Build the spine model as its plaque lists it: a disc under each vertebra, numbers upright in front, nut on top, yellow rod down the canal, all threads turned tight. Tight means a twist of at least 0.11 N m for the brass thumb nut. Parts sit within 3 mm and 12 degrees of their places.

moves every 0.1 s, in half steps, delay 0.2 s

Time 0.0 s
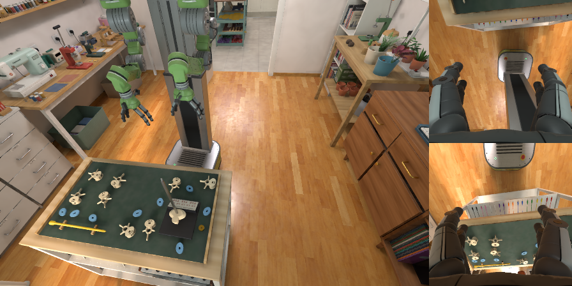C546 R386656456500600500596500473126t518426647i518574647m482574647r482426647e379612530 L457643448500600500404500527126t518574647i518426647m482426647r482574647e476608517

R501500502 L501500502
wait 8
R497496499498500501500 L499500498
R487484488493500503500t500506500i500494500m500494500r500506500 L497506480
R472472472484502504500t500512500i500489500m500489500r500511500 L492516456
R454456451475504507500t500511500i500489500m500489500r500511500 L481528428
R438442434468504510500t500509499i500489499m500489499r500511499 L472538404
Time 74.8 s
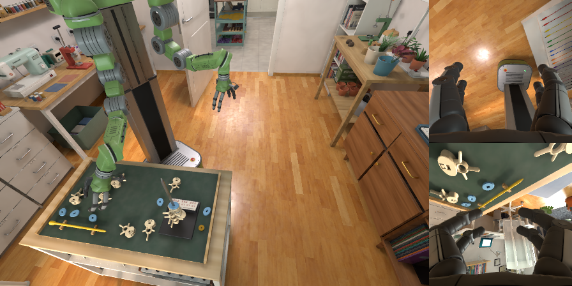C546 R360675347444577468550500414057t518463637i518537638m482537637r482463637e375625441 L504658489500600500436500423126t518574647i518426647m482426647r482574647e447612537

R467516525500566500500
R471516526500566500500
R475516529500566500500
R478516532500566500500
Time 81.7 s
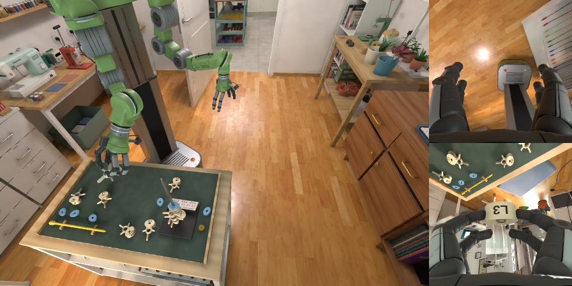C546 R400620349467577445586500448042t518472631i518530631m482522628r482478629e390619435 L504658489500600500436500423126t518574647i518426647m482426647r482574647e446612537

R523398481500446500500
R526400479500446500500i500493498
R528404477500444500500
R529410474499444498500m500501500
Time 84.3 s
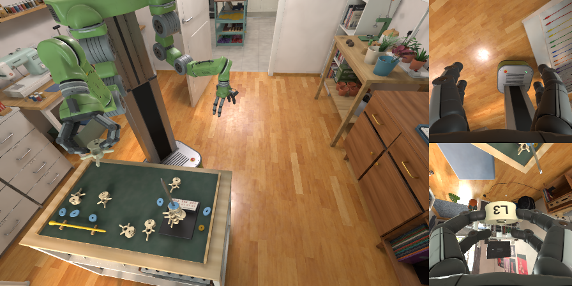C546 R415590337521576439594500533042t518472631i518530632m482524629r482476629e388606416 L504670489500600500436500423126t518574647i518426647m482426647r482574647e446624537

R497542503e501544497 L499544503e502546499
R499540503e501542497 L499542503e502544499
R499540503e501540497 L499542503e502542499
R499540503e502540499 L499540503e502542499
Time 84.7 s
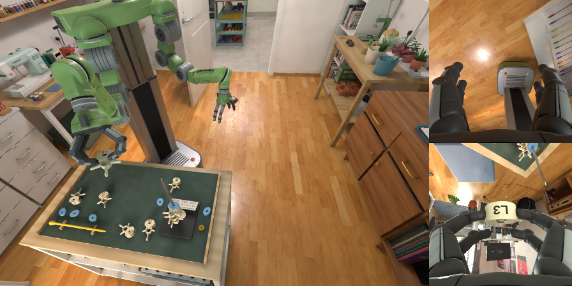C546 R415600337521576439594500533042t518472631i518530632m482524629r482476629e387616416 L504681489500600500436500423126t518574647i518426647m482426647r482574647e446634537

R500536504e501538497 L499536503e503540497
R500526504e502530495 L501528502e503536497
R499512503e502516495 L501514502e503522497
hold
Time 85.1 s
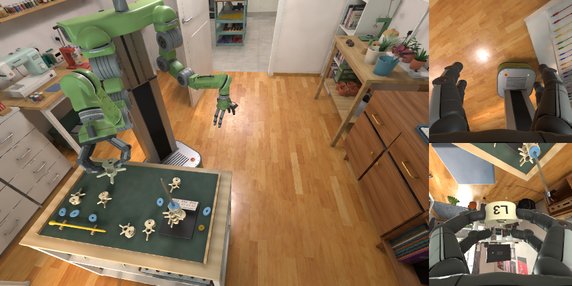C546 R415609337521576439594500533042t518472631i518530632m482524629r482476629e388625416 L504689489500600500436500423126t518574647i518426647m482426647r482574647e446643537

R500498504 L499500503
hold
hold
R503500503
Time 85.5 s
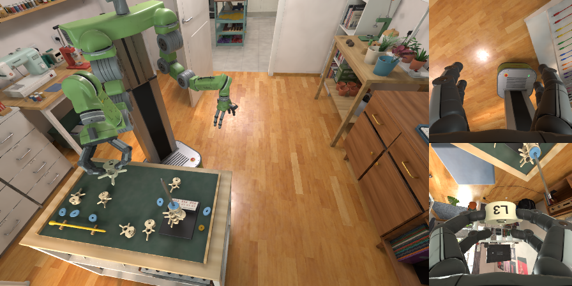C546 R415609337521576439594500533042t518472631i518530632m482524629r482476629e388625415 L504689489500600500436500423126t518574647i518426647m482426647r482574647e446644537

R520504501500510500500
R543508501500520500500
R572514498500534500500
R594518499500544500500
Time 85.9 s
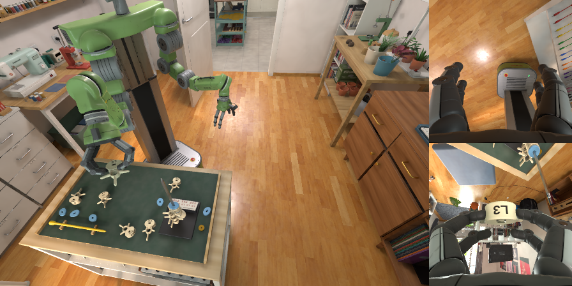C546 R421611336515577437597500523042t518472631i518530632m482524629r482476629e392625416 L504689489500600500436500423126t518574647i518426647m482426647r482574647e447644537

R604520499500548500500
R598518499500546500500i499494498r500501500
R574512502498534501500i499493497m500499499
R548508503498522501500t500504499i499492497m500498499r500502499
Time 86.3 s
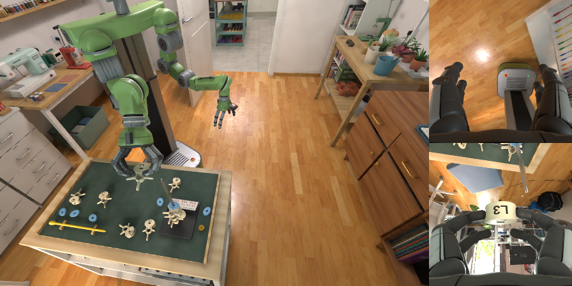C546 R440615335495577437600500492042t518472631i518530632m482524629r482476629e410621418 L505690489500600500436500423126t518574647i518426647m482426647r482574647e446644537

R522502502497512499500i499493498m500499500r500501500
Rt500503499i499495499m500501501r500499500
Ri499495499
Ri499495498
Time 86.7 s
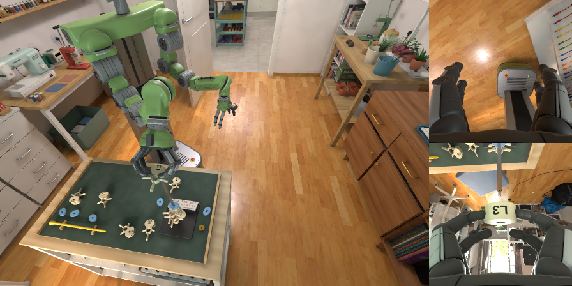C546 R447616335488577437598500481042t518471631i518530631m482523629r482477629e415618419 L504690489500600500436500423126t518574647i518426647m482426647r482574647e446644537

Ri499495498
hold
hold
hold
hold
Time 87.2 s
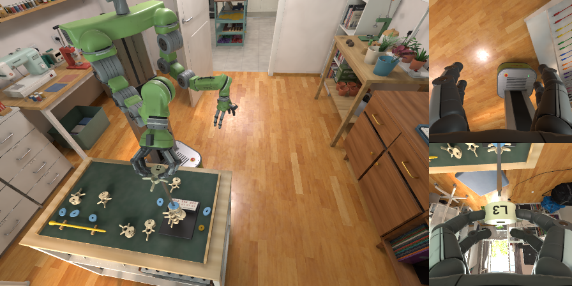C546 R447616335488577437598500482042t518471631i518530631m482524630r482476629e415618419 L504690489500600500436500423126t518574647i518426647m482426647r482574647e446644537

hold
R498498501
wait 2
R497498503
hold
R499500503
R498510501496500500500
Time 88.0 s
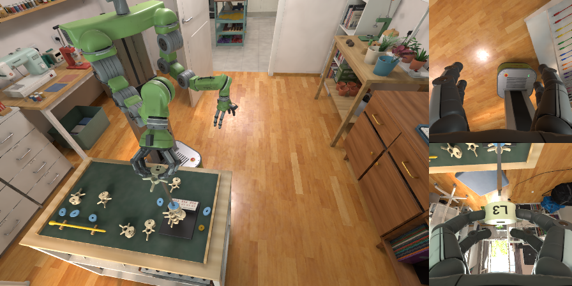C546 R446616335488577437598500482042t518471631i518530631m482524630r482476629e415618419 L504690489500600500436500423126t518574647i518426647m482426647r482574647e446644537

R496520501492502501500
R496524501492502501500
R497528503496500500500
R497530503
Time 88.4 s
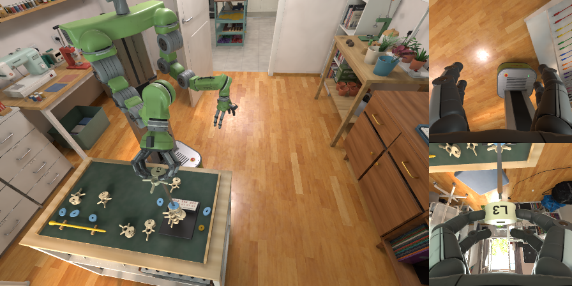C546 R446619335487574434598500481042t518471631i518530631m482524630r482476629e414623421 L504690489500600500436500423126t518574647i518426647m482426647r482574647e446644537

R499532503
R499536503
R499542503
R499556503
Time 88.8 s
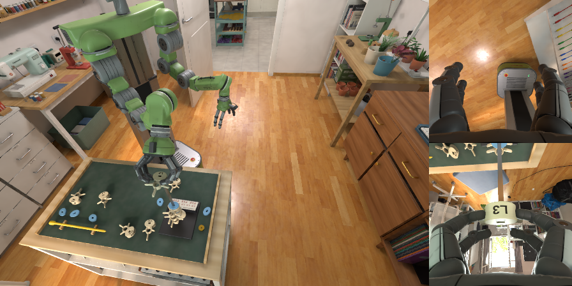C546 R446626335488573433598499481043t518471631i518530631m482524630r482476629e413628423 L504690489500600500436500423126t518574647i518426647m482426647r482574647e446644537

R497566503
R497572503
R497574503
R500574504t500504499i499494499m500499500r500501500
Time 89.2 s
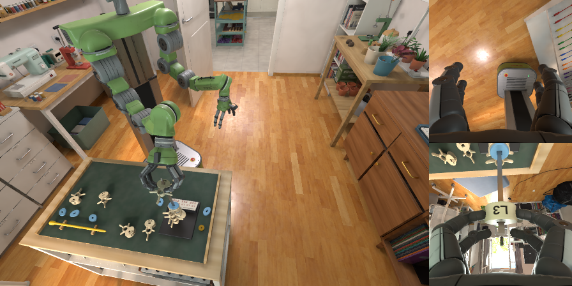C546 R446640335488573433598499481043t518471631i518530631m482524630r482476629e410636426 L504690489500600500436500423126t518574647i518426647m482426647r482574647e446644537

R500572504i499493499e489542515
R499572503t500505498i499492498m500498499r500502499
R499572503i499491498m500498499
R497558503i499491497m500498499r500502499
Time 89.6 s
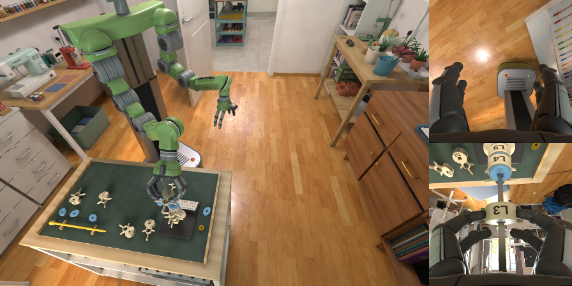C546 R446656335488573433598499481042t518472631i518530632m482524630r482476629e407645429 L504690489500600500436500423126t518574647i518426647m482426647r482574647e446645537

R498544505i499492498m500499500r500501500
R500524504i499492498m500499500
Ri499491497r500501500
Ri499491497
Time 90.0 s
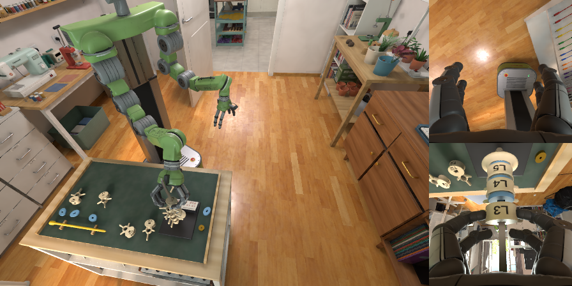C546 R446668335488573433598499481042t518472630i518530632m482522629r482478628e405649431 L504690489500600500436500423126t518574647i518426647m482426647r482574647e447645537

Ri499491497
Rt500503499i499493498
R499498503t500501500i500498500
R499500503t500499500i500500501m500501500r500499500
Rt500499500i500501502m500502500r500498500
Rt500498499i500502503m500503500r500497500
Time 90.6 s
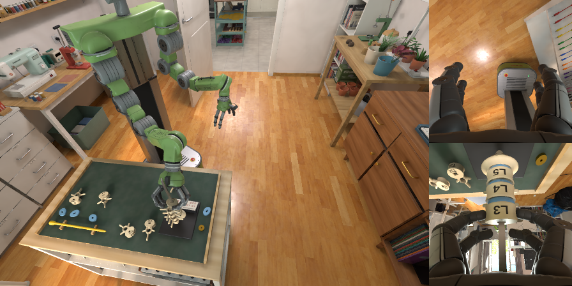C546 R446669335488573433598499481044t518471631i518531632m482522629r482478628e405649431 L504690489500600500436500423126t518574647i518426647m482426647r482574647e447645537

Rt500497500i500502504m500503500r500496500
Rt500495502i500506508m500508501r500492502
Ri500505506m500509504r500491504
R500496506i500503501m500508504r500492504
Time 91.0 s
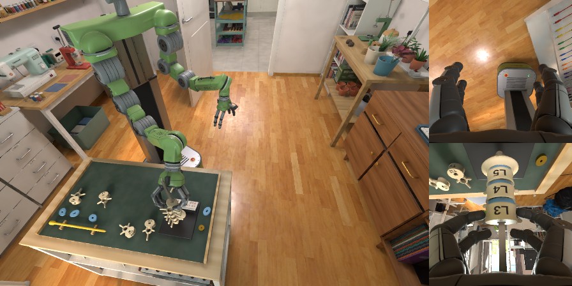C546 R446669335488573433598499481050t518468631i518535637m482525629r482474629e405649431 L504690489500600500436500423126t518574647i518426647m482426647r482574647e447645537

R502496523t500500501i500499497m500505503r500495503
R505494541i500497495
R508492555i500497495
R508496559500498500500i500498496
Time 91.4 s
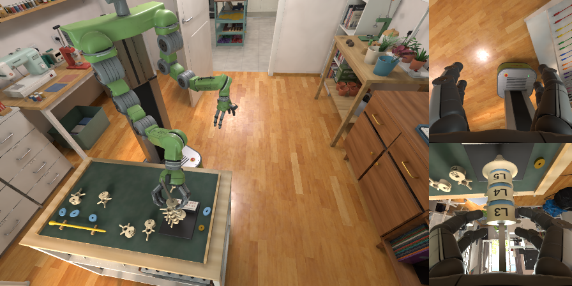C546 R447669339488573433598499481054t518466633i518536637m482533633r482467633e405651434 L504690489500600500436500423126t518574647i518426647m482426647r482574647e447645537

R498506556500492500500
R485520551500482500500
R472534549502468499500
R460542547504456500500
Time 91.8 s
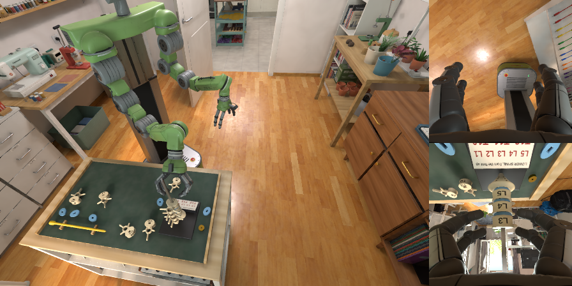C546 R447670352493573432599499488051t518466633i518534634m482534633r482466633e400657442 L504690489500600500436500423126t518574647i518426647m482426647r482574647e447645537

R454544537503446501500
R455542523503442501500
R457540510503442501500
R455544500503442501500
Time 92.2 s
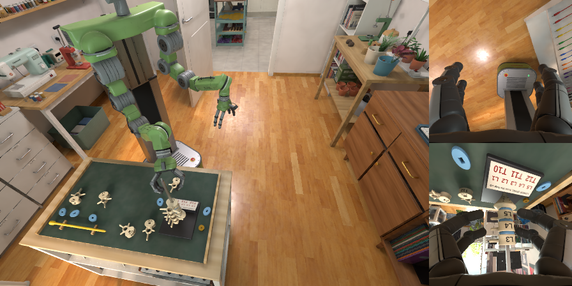C546 R438680360518575436596499527051t518466633i518534633m482534633r482466633e384667454 L504690489500600500436500423126t518574647i518426647m482426647r482574647e447645537

R453554494503442501500
R453560494501446502500
R456564497501454502500
R463564499501464502500
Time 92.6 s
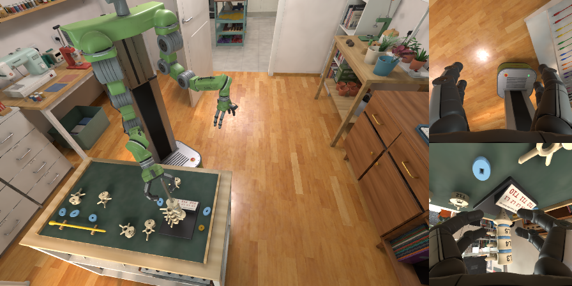C546 R429691359542576451576499564051t518466633i518534633m482534633r482466633e374670457 L504690489500600500436500423126t518574647i518426647m482426647r482574647e447645537

R477554500501478502500
R492538501
R499520503500498500500
hold
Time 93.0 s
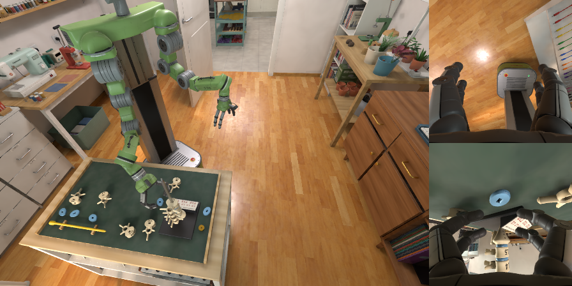C546 R424704359550577460564499577051t518466633i518534633m482534633r482466633e372672457 L504690489500600500436500423126t518574647i518426647m482426647r482574647e447645537

hold
R499498503
R499498503
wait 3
R499500503i500500499m500500499r500500499
R500510500t500506497i500494497m500494497r500506497
R500520500t500511497i500488497m500489497r500511497
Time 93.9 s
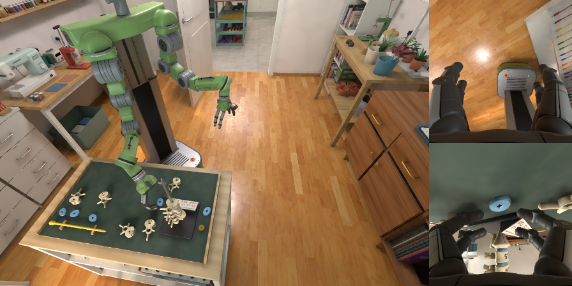C546 R424704359550577460564499577051t518466633i518534633m482534633r482466633e372672457 L504690489500600500436500423126t518574647i518426647m482426647r482574647e447645537

R500518500t500511498i500488498m500489498r500511498
R500510500i500494500m500495500r500505500
R499504503t500505500i500495500m500495500r500505500
R499504503t501501500i500498500m500499500r500501500
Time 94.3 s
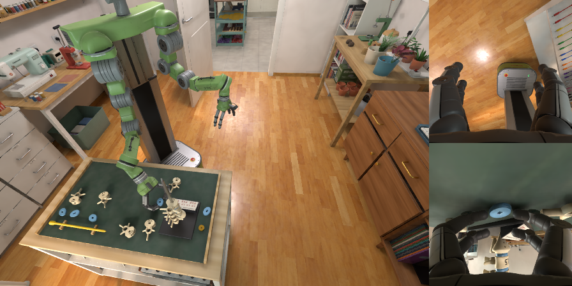C546 R425707359550577460564499577032t518476631i518524631m482524630r482476630e372672457 L504690489500600500436500423126t518574647i518426647m482426647r482574647e447645537

Rt501501499i500497499m500498499r500503499
Rm500499499
Rr500501499
hold
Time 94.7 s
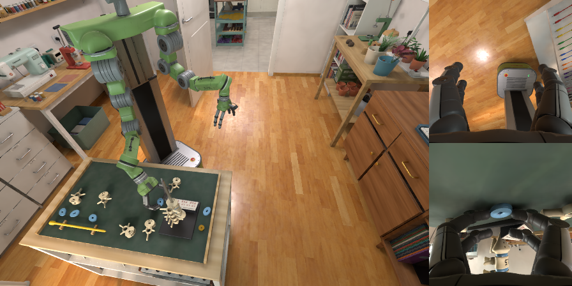C546 R425707359550577460563499577030t519477631i518524631m482522630r482479630e372672457 L504690489500600500436500423126t518574647i518426647m482426647r482574647e447645537

hold
R497488503
R498468501
R501442487498496501500t500503499i500496499m500498500r500501500
R503422475500490500500
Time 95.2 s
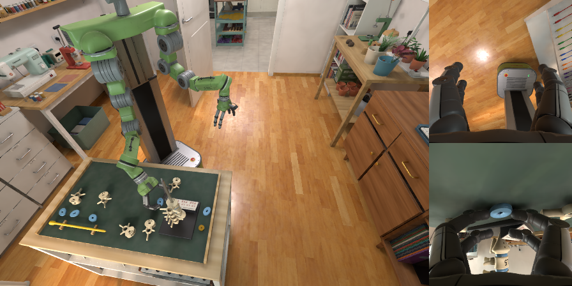C546 R424706359550577460564499577031t519477631i518524630m482521630r482479629e372672457 L504690489500600500436500423126t518574647i518426647m482426647r482574647e447645537

R508404465500482500500
R512390457500476500500
R512384459500474500500i501496499
R512380465500472500500
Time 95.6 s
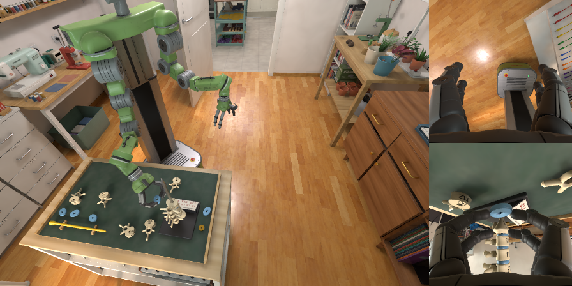C546 R426688353553577464556500583030t519477630i518523630m482519630r482480629e375665443 L504690489500600500436500423126t518574647i518426647m482426647r482574647e447645537

R515378473500472500500
R517376478500472500500
R519376482500470500500
R523378487500468500500
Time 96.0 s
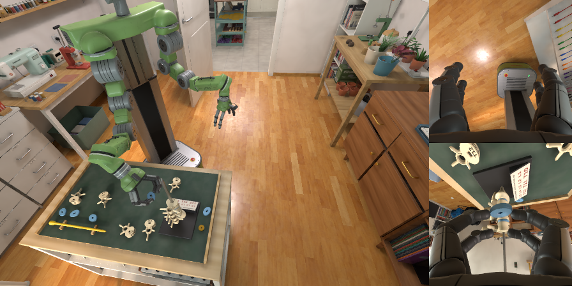C546 R430662346560577476537500593030t519477631i518523631m482519630r482480629e378649424 L504690489500600500436500423126t518574647i518426647m482426647r482574647e447645537

R526380490500468500500
R530380495500466500500
R538388498500462500500i501496498
R547400499500460500500i501496498
